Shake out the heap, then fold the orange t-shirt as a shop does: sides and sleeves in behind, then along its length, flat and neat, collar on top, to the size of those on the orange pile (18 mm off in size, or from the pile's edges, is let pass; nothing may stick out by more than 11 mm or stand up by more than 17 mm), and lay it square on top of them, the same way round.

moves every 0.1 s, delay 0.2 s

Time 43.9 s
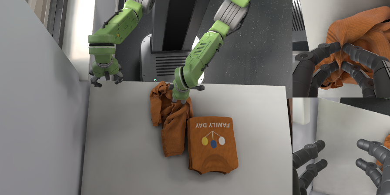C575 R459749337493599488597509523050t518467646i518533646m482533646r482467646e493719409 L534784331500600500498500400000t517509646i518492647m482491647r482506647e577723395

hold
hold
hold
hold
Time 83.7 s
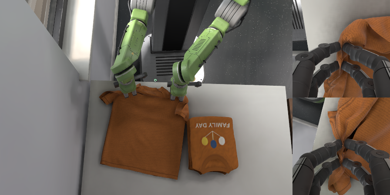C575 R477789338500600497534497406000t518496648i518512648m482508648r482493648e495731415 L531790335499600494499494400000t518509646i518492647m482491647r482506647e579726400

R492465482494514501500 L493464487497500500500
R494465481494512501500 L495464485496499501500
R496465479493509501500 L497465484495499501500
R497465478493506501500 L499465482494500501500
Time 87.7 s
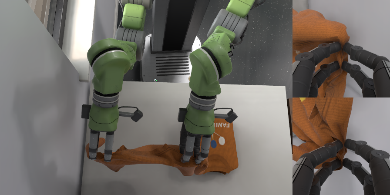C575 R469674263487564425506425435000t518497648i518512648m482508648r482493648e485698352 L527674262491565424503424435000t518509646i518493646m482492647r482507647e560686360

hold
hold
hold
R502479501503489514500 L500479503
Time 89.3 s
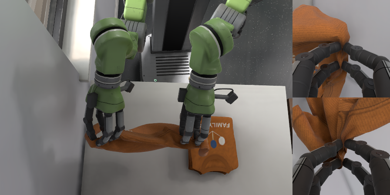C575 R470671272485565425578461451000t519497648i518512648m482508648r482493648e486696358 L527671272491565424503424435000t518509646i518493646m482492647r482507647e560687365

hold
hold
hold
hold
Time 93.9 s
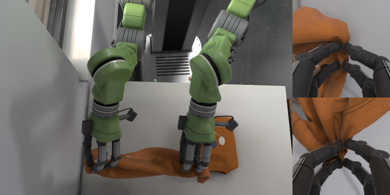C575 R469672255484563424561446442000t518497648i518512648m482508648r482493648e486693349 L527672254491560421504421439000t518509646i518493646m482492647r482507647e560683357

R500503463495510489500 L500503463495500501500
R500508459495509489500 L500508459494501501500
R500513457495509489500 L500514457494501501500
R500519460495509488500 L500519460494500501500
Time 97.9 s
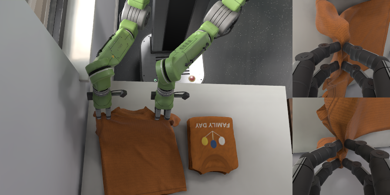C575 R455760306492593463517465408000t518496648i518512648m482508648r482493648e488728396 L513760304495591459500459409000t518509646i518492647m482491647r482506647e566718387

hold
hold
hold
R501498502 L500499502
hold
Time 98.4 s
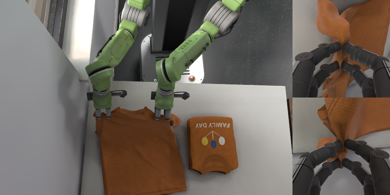C575 R455760306492593464517465408000t518496648i518512648m482508648r482493648e488728396 L513760305495591459500459409000t518509646i518492647m482491647r482506647e566718387

hold
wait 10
R500504502501501499500 L501504502502500500500
R499510503502502499500 L501509504504500500500
R499516505504503498500 L501516506505500500500
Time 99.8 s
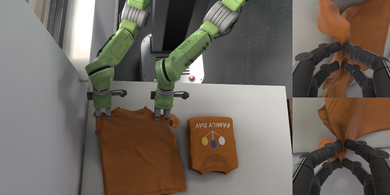C575 R455760306492593464516465408000t518496648i518512648m482508648r482493648e488728396 L513760305495591459500459409000t518509646i518492647m482491647r482506647e566718387

R499519507505503498500 L501519508506500500500
R500520509505503498500 L501519509506500499500
R501518510505503498500 L502517510506501499500
R505515511505503498500 L506515512506501499500
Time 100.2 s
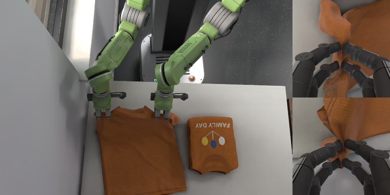C575 R454767308493595470512471405000t518496648i518512648m482508648r482493648e488728396 L513767307496594466500466406000t518508646i518492647m482491647r482506647e566718387

R510512512504503498500 L511514513506500500500
R516512514504503499500 L516512514505499500500
R520511515504502499500 L519511514505500499500
R521510515503502499500 L521511515505500499500
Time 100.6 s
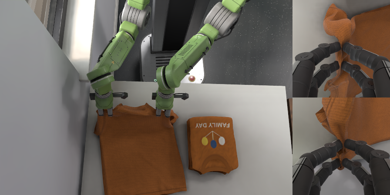C575 R458775313495597477507477403000t518496648i518512648m482508648r482493648e489729398 L516775313496597475499475403000t518508646i518492647m482491647r482506647e568719388

R520510515503502498500 L520510515505500499500
R517511515504502498500 L517511515505500499500
R515512516504502498500 L515512516505500499500
R513513516504502499500 L514513516504500499500
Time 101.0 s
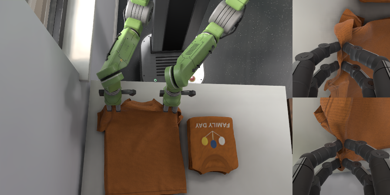C575 R465779319496598481504481402000t518496648i518512648m482508648r482493648e491730402 L523779318498598481499481402000t518508646i518492647m482491647r482506647e572721391

R513513517503502499500 L513513517504500500500
R512512518503502499500 L511513518504500500500
R510512519504502499500 L510513519504500499500
R506513519504501499500 L507513519504500499500
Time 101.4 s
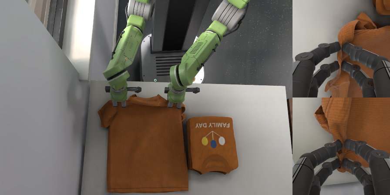C575 R470784325497599486501486401000t518496648i518512648m482508648r482493648e493731407 L528784325498599487499487401000t518508646i518492647m482491647r482506647e575724394

R503514518504501499500 L503513518504500500500
R501514519504501499500 L501514519504500500500
R499513519504500499500 L500513519504500499500
R499510516503500499500 L499510516503500499500
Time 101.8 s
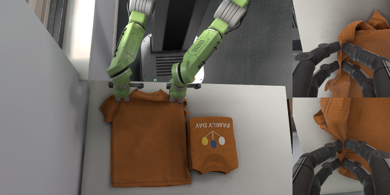C575 R472791334498600493499493400000t518496648i518512648m482508648r482493648e494731412 L530791333499600493499493400000t518508646i518492647m482491647r482506647e578726399

R499508512502500499500 L499507513503500500500
R500504507 L500504508
hold
hold
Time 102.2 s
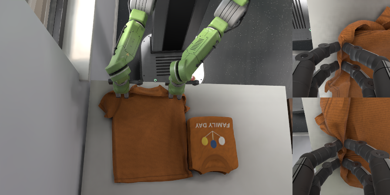C575 R471795339500600496499496400000t518496648i518512648m482508648r482493648e495731415 L530794338499600497499497400000t518508646i518492647m482491647r482506647e579726400

hold
hold
R500499501
L500500500
R500500500
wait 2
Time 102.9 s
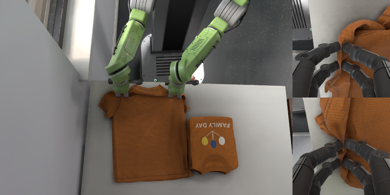C575 R471795339500600496499496400000t518496648i518512648m482508648r482493648e495731415 L530794338499600497499497400000t518508646i518492647m482491647r482506647e579726400

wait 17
Rt501525485i500463479m500466478r500534478 Lt500479489i500532480m500533479r500468479
Rt501509492i500479488m500482488r500517488 Lt500492495i500516490m500517490r500484490
Rt501487498i500503497m500507497r500492497 Lt500510500i500492498m500493498r500509498
Rt500481499i500516499m500520499r500480499 Lt500519501i500480500m500481500r500521500
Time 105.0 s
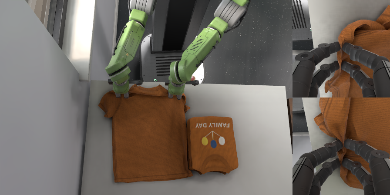C575 R471795339500600496499496400000t518496648i518512648m482508648r482493648e495731415 L530794338499600497499497400000t518508646i518492647m482491647r482506647e579726400

Rt500476500i500520500m500523500r500477500 Lt500521501i500477500m500478500r500524500
Rt500483500 Lt500514501i500483501m500483501r500518501
Rt500493500i500507500m500507500r500493500 Lt500504500i500493500m500493500r500507500
Ri500501500 Lm500499500
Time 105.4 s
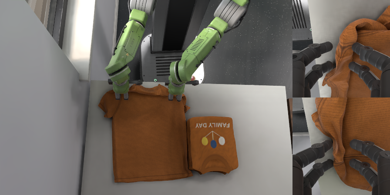C575 R471795339500600496499496400038t518473647i518527646m482527646r482473646e495731415 L530794338499600497499497400039t518528646i518473646m482473646r482527646e579726400

Lt500498500i500502500m500503500r500497500
Lt500495499i500508499m500509499r500492499
Lt500494498i500509498m500510498r500491498
Lt500495499i500507499m500507499r500494499
Li500503500
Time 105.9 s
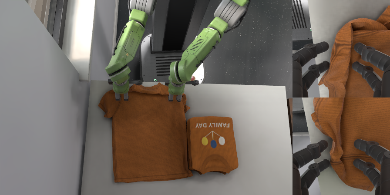C575 R471795339500600496499496400040t518472647i518528646m482529646r482472646e495731415 L530794338499600497499497400038t518527646i518473646m482474646r482526646e578726400

Li500500501m500500501r500500501
R501496501t500495500i500505500m500505500r500495500 L501497501t500500501i500499501m500498501r500501501
R501489502t500490500i500511500m500510500r500490500 L501490501
R501482502t500485500i500516500m500515500r500485500 L502482502
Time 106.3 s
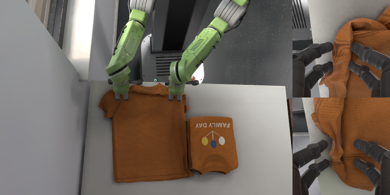C575 R471795339500600496499496400040t518472647i518528646m482529646r482472646e495731415 L530794338499600497499497400027t518522645i518479645m482480646r482521646e578726400

R500475502t500482500i500518500m500518500r500482500 L503475503
R501471501500498501500t500482500i500519500m500519500r500481500 L504474502t500505501i500494501m500494501r500506501
R501472501499493501500t500485500i500516500m500516500r500484500 L505479501i500493501m500493501r500507501
R501476499498487501500 L506485499t500505500m500494500
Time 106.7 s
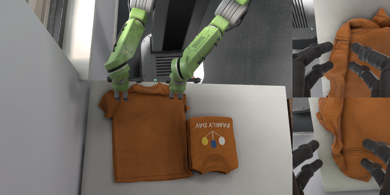C575 R471787339500600496499496400074t518454647i518545647m482545646r482456647e495731415 L530786339499600497499497400028t518522646i518479646m482479646r482521646e579726401

R500479496498485501500 L507489498r500503500
R500481494498484502500m500502500r500498500 L508490497
R500482492497484502500 L510491496501500499500
R501483491497484501500 L511491495
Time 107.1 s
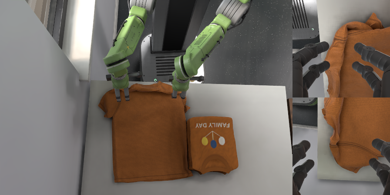C575 R471777338499600493516493402099t518443647i518557647m482557646r482443647e495730415 L533781338499600497499497400039t518528647i518472647m482473646r482528647e580725401

R500483490497484501500 L512492495
R500484490498484501500 L512494495501500500500
R500485489497484502500 L512494495
R501485488497484502500 L511495495
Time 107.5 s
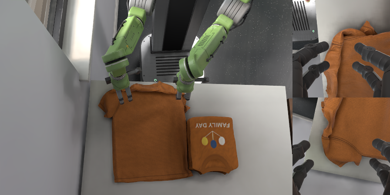C575 R471770333499599489539490408099t518443647i518558647m482558647r482442647e494729412 L537777336500600498499498400040t518528646i518472647m482472646r482528647e581724400

R501486488497484502500 L511496495
R501486488497484501500 L510497494
R501486489497484501500 L509498495501500499500
R501485490497484502500 L508499496
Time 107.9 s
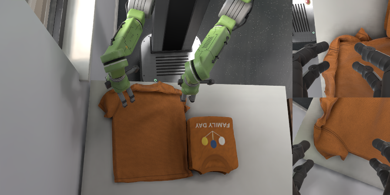C575 R471765328500599485559488420099t518443647i518558647m482558647r482442647e493727408 L542776334499600499499499400040t518528646i518472647m482472646r482528647e582723400

R501485491497485504500 L507499497
R501485491497485504500 L507499498
R502486491497485504500 L507499498
R502486491497485504500 L507500497
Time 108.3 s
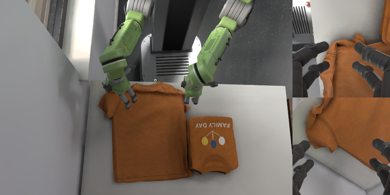C575 R471758323500598480578488438099t518443647i518558647m482558647r482442647e492726404 L545775331500600500499500400040t518528646i518472647m482472646r482528647e582723398

R502486491497485505500 L507500497
R502486491496485505500 L506500497
R502486491496484504500 L506499497
R502486490497484504500 L506499498
